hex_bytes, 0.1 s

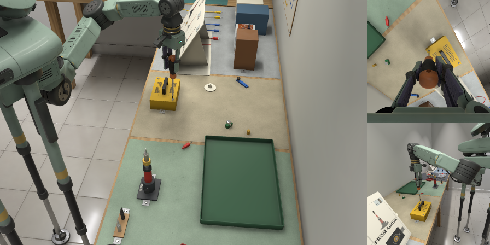R -41 817 1222, 0 100 0, -73 0 68, 30. Base. Camera 1038, 0 67 74, 100 0 0

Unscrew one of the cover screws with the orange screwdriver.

80480381B7FF800973FFF800800800
